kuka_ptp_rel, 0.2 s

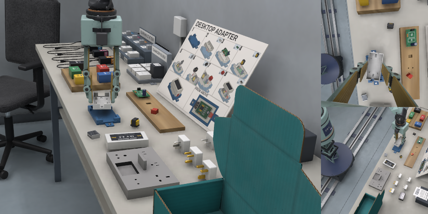R joints -13 54 100 0 26 -65, 806 176 66, 0 0 -100, 97 -22 0, 55. Torso joints 228. Camera 493 -1105 525, 35 87 -35, 93 -36 4

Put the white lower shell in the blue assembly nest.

PTP_REL {A1 1.10, A2 0.24, A3 0.24, A4 -0.51, A5 -0.39, A6 -8.86}
GRIP(50.3)
